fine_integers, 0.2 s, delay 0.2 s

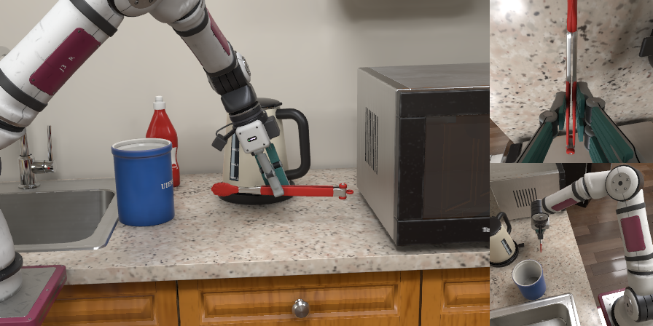R 564 -508 83, 6 -36 -93, 99 -12 11, 11. Camera -733 -422 456, 97 -2 -24, -3 -100 -3
56361,-50756,8307,21225,18464,-2734,1114

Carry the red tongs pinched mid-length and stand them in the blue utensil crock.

57514,-47567,17331,23258,16217,1214,539
